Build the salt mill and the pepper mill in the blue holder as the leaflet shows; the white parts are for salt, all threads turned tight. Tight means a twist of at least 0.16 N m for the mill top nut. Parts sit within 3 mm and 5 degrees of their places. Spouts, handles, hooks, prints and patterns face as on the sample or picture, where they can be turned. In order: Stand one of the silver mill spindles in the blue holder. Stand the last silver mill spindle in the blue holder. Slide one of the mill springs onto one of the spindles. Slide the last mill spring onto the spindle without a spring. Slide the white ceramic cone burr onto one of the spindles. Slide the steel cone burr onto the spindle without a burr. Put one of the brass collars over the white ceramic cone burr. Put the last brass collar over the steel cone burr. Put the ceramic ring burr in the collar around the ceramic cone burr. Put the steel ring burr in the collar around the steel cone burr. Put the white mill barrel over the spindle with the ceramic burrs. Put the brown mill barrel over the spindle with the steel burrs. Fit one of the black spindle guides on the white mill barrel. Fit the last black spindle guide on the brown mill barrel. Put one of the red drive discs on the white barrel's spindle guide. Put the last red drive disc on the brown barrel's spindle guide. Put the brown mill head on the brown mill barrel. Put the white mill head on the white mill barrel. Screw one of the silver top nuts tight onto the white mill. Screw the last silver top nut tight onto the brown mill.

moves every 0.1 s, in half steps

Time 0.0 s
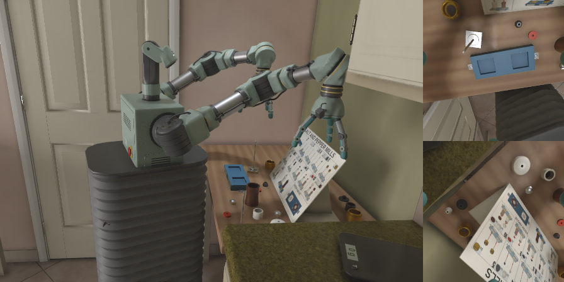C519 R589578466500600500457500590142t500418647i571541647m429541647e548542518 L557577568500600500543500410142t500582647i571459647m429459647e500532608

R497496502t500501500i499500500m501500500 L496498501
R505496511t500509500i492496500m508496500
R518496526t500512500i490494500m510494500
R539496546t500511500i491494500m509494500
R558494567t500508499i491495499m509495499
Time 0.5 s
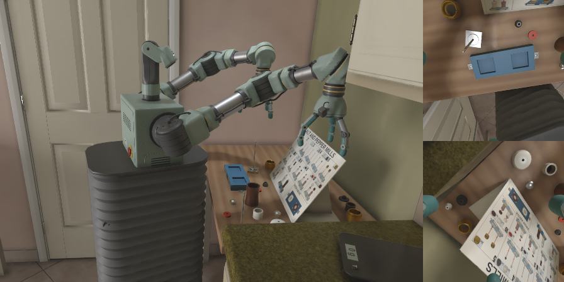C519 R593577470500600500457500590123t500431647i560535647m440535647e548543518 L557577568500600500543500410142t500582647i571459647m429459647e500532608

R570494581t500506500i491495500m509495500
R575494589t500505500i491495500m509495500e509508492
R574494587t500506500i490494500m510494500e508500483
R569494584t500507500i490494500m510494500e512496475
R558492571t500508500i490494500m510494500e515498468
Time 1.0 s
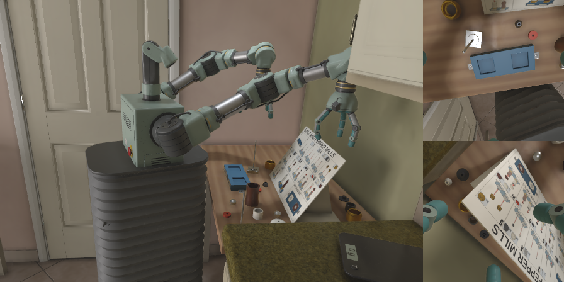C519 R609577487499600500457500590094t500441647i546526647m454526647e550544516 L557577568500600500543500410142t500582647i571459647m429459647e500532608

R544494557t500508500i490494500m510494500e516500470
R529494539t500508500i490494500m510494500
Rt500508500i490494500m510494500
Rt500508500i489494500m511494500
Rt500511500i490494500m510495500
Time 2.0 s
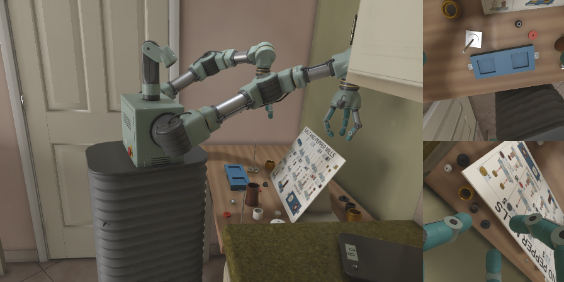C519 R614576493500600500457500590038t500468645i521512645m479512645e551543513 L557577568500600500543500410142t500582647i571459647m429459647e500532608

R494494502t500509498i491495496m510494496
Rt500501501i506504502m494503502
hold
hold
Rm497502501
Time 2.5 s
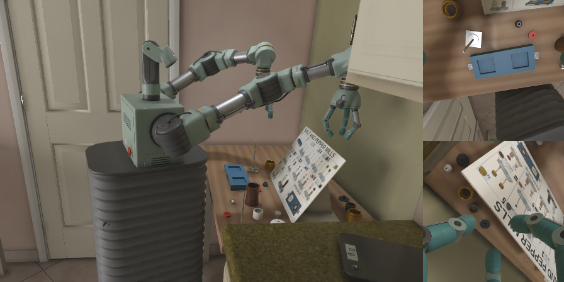C519 R614576494500600500457500590043t500471646i526515647m474514647e551543513 L557577568500600500543500410142t500582647i571459647m429459647e500532608

Ri501500500
R494496499 L497498502t500497500i497502500m503502500
R488496489496502501500 L497496507500504500500t500488500i490506500m510506500
R479494476488506503500 L498496516500508500500t500488500i490506500m510506500
R467490459479510505500 L500516529499518498500t500490500i490505500m510505500
R456486446473512506500 L502540538499528498500t500493500i491505500m510505500
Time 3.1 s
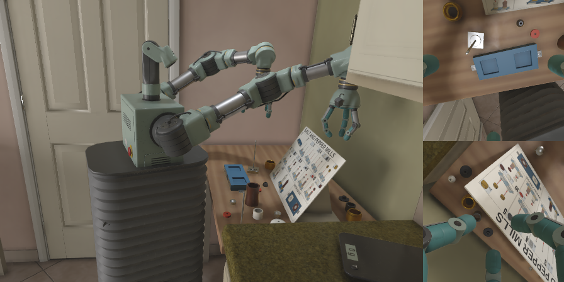C519 R611575489498600493461505592043t500471646i526515646m474515647e550543514 L557578571500600500538500407120t500569647i559466647m441466647e499532609

R442482433468516510500 L502566545500536500500t500495500i490506500m510506500
R434478424463518513500 L503578547500542500500t500495500i491506500m509506500
R425472423462522516500 L503582544500544500500t500494500i490506500m509506500
R420466422462522516500 L504584541500544500500t500493500i490506500m510506500
R412462424465524516500 L503586539500544500500t500492500i490506500m510506500
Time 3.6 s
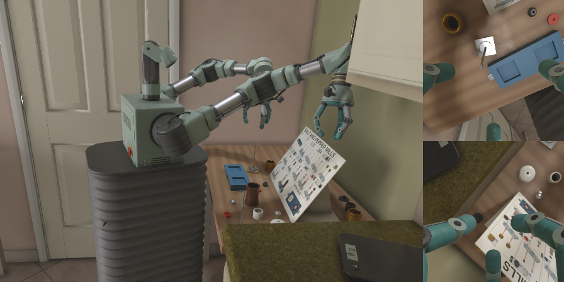C519 R598571473487595470472525593043t500470646i526515646m474515647e548543519 L558594580500600500509500400091t500559647i544475647m456475647e500541618

R406458429464524518500 L503588537499540498500t500492500i490506500m510506500
R400454435466526518500 L501582530499530498500t500491500i490506500m510506500
R396452440467526520500 L500570522500518500500t500491500i489506500m511506500
R393448447469528521500 L497546514t500491500i489506500m511506500
R390446452471528522500 Lt500488500i489506500m511506500
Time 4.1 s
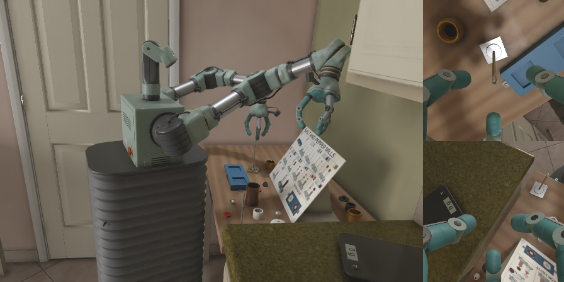C519 R577561460468583454484543589043t500470646i526515646m474515647e545543524 L559609585500600500492500400059t500545647i529483647m471483647e500551624

R386444461473530524500 Lt500488500i489506500m511506500
R383444471474532522500 L497500499t500487500i489506500m511506500
R380444480477534523500 Lt500487499i495503499m505503499
R381444489479534522500 Lt500487499i494503499m506503499
R382444501481536522500 Lt500487500
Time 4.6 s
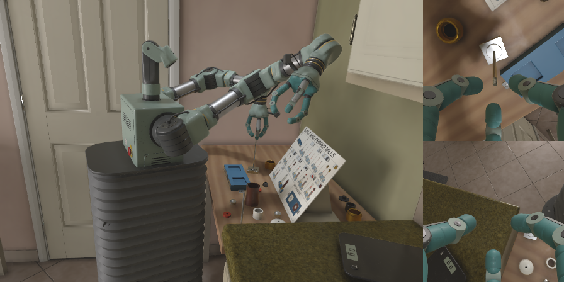C519 R553550455445568451496556583043t500470646i526515646m474515647e542543527 L559609585500600500492500400028t500525646i518490646m482490646e500551624

R384446511483538521500 Lt500495498i491505496m509506496
R386448524485540520500e481494518 Lt500499500i499501500m501501500
R388450535485540517500 Lt500496498i496503498m504503498
R393454546487540516500e483504521 Lt500483494i484509491m516509491
R397460555487542513500e502528518 Lt500497501i502499502m498499502
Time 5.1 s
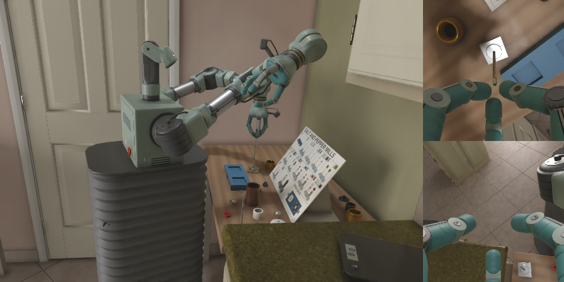C519 R530539461426555462510565575043t500470646i526515646m474515647e538542531 L559609585500600500492500400001t500511643i507496641m493497642e500552624

R405466567491544511500e518552512 Lt500494498i491505496m509505496
R412474577491544508500e532568505 Lt500507504i509494505m491494505
R423482586492546506500e538578498
R431490593491546501500e542582491
R439500599491546497500e549590479
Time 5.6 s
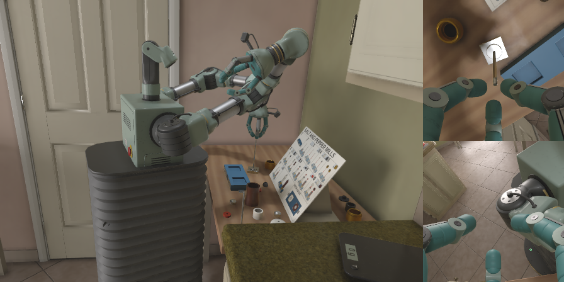C519 R513535478415550484529570565043t500470646i526515646m474515647e543553533 L559609585500600500492500400018t500517647i515491646m485492647e500551624

R449512603491544494500e556594462
R460524605492544491500e566602441
R472534604491542487500e572602417
R482544602489542483500e578596387
R492554598489540481500e574584367
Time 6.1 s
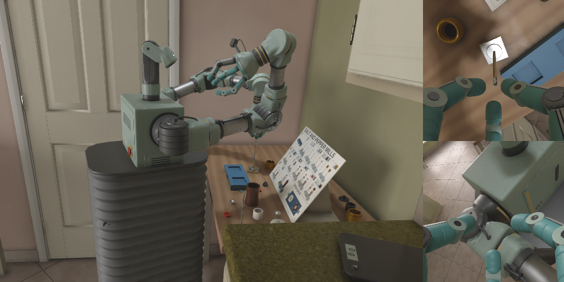C519 R507541500418557506552571547043t500470646i526515646m474515647e555571522 L559609585500600500492500400020t500518647i516491647m485491647e500551624

R504564591488538479500e569570346
R513572586489536476500e557548342
R522578575486534473500e544528341
R528584566485534471500e531512350
R537586555484532470500e521498357
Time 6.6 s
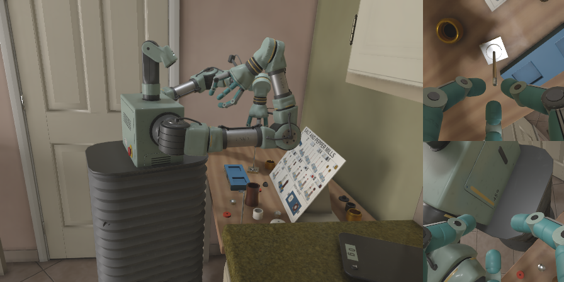C519 R511556517432571518573563526043t500470646i526515646m474515647e566580494 L559609585500600500492500400020t500518647i516491647m485491647e500551624

R542588544486530469500e511484367
R549588532485526467500e504478378
R552588520484524465500
R556584511482522464500
R559582501482522464500
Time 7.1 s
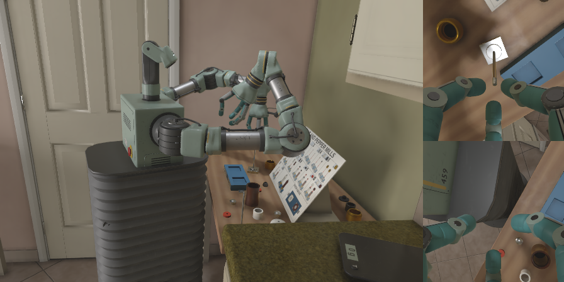C519 R522575523454587519589546505043t500470646i526515646m474515647e567576471 L559609585500600500492500400020t500518647i516491647m485491647e500551624

R560580493481520462500e489472427
R562576482481518462500e485466425
R564570473480516460500
R566562465481514462500
R562554460481514462500
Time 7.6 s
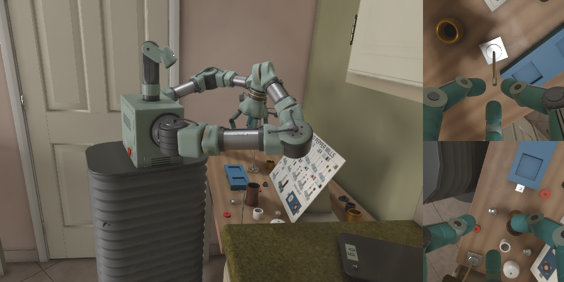C519 R537591518481598510597520489043t500470646i526515646m474515647e564570457 L559609585500600500492500400020t500518647i516491647m485491647e500552624

R558546458481512465500
R548536460484508470500
R538526467486506476500
R521514478492504484500
R509504489494502492500
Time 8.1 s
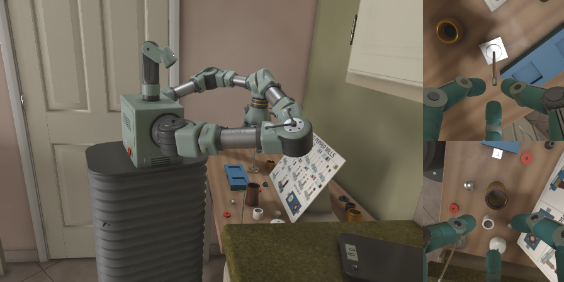C519 R546597511499600501598501483043t500470646i526515646m474515647e561566448 L559609585500600500492500400020t500518647i516491647m485491647e500552624

hold
R498498501
hold
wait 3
L494494502
hold
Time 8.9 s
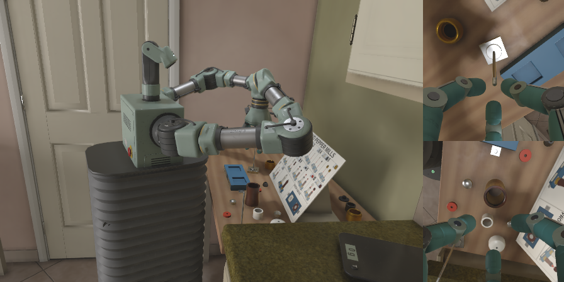C519 R547598511499600500598501483043t500470646i526515646m474515647e561565448 L559609585500600500492500400020t500518647i516491647m485491647e500552624

hold
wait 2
L500510500
L502524499
L502538499
L499542498
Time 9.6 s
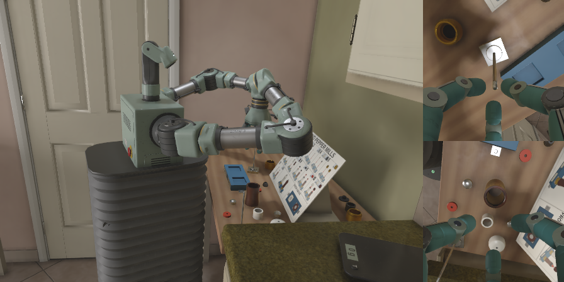C519 R547598511499600500598501483043t500470646i526515646m474515647e561565448 L559612585500600500492500400020t500518647i516491647m485491647e501553625

L497546499
L496544501
L497546502
L497546502
L496546501
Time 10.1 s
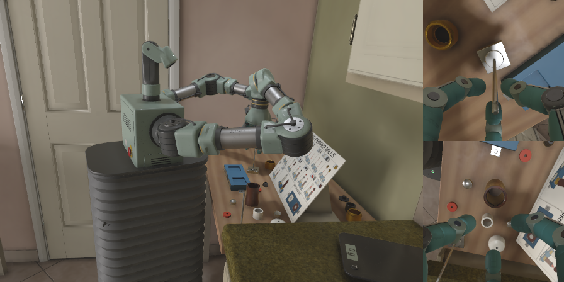C519 R547598511499600500598501483043t500470646i526515646m474515647e561565448 L560622585500600500492500400020t500518647i516491647m484491647e502559626

L496544501
L497540499
L497536499
L497524499
hold
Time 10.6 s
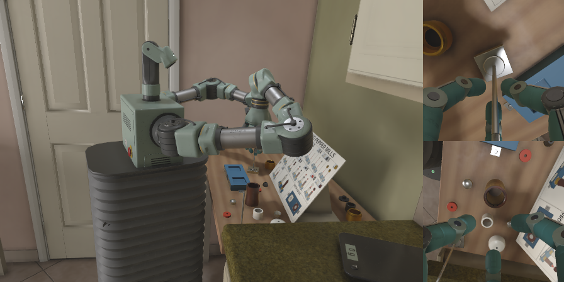C519 R547598511499600500598501483043t500470646i526515646m474515647e561565448 L559630585500600500492500400020t500518647i516491647m484491647e503564627

hold
hold
L497498502
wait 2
Lt500495500i496502500m504502500
Lt500494500i496503500m505503500
Li495503500
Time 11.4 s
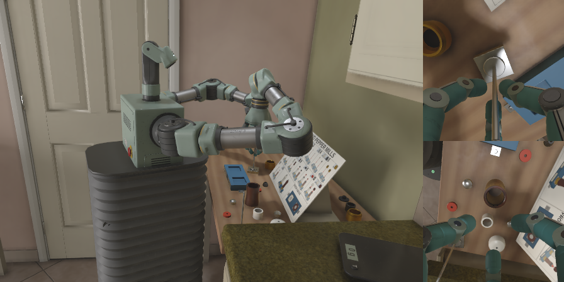C519 R547598511499600500598501483043t500470646i526515646m474515647e561565448 L559631585500600500492500400014t500514647i513492647m487492647e503565627

Lt500494500i495503500m505503500
Lt500494500i495503500m505503500
Lt500494500i495503500m505503500
Lt500500499i495503499m501501499
Lt500495497i495503497m506504496
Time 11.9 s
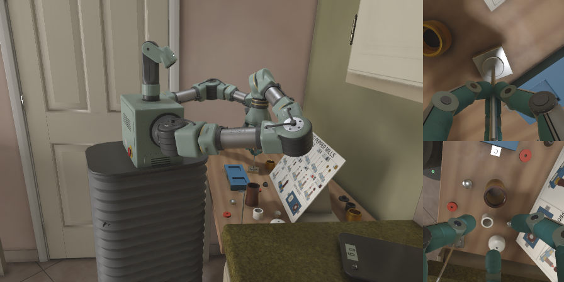C519 R547598511499600500598501483043t500470646i526515646m474515647e561565448 L559631585500600500492500400003t500509648i508496648m491494648e503565627

Lt500488493i487507491m515509490
Lt500484492i484509489m518511488
Lt500486492
L497492499t500487493
L496486501
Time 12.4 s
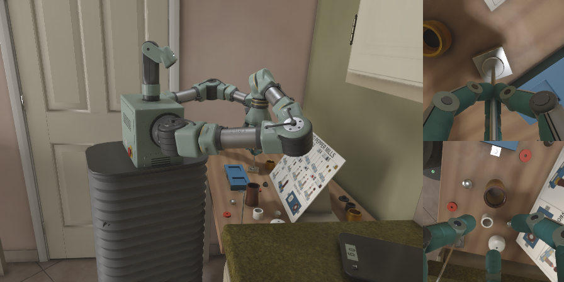C519 R547598511499600500598501483043t500470646i526515646m474515647e561565448 L559631585500600500492500400000t500507646i506497646m492494647e503565627

L494474499501498497500
L489462498501494497500e497488502
L478450493500490500500
L466442489500484500500t500486492i484508489m518513487
L447444483500478500500t500485491i482509487m521514485
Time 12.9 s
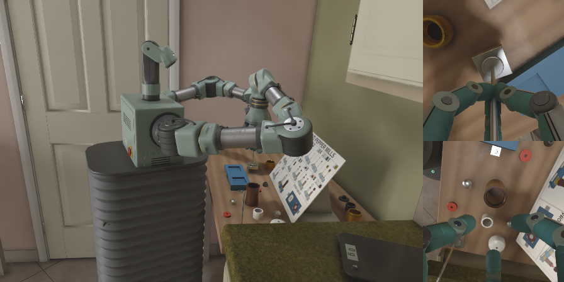C519 R547598511499600500598501483043t500470646i526515646m474515647e561565448 L557624584500600500497500400000t500507646i506497646m492495647e501561628

L431450477500472500500t500483490i480511485m523515483
L419468473500470500500t500482489i480511485m524515482
L416484470500472500500
L422502474500478500500
L433514476500482500500
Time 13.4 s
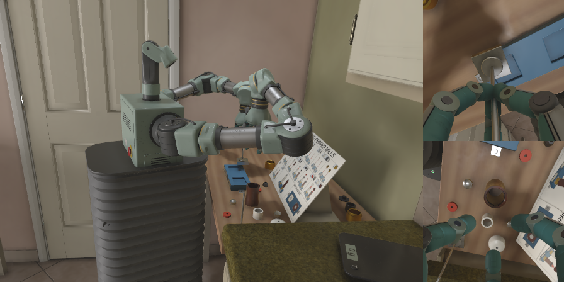C519 R547598511499600500598501483043t500470646i526515646m474515647e561565448 L542618578501600500516500401000t500507646i506497646m492495647e497558632

L453518484
L469516490
L484508494m523516482
hold
hold
